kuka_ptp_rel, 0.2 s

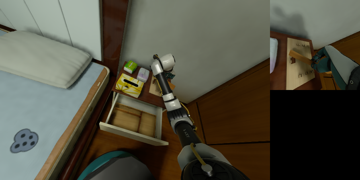R joints 50 44 88 1 -107 65, 520 -602 300, -17 -5 -98, 11 -99 3, 1, tips 15 38 125, 24 53 126, 6 55 125, -10 43 56, -22 42 51. Torso joints 20. Base. Head -33 31. Camera 300 -54 766, 37 -47 -80, -48 -84 26

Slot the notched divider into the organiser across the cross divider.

PTP_REL {A1 -3.98, A2 2.95, A3 5.45, A4 5.17, A5 0.27, A6 -3.79}
GRIP(0.0)
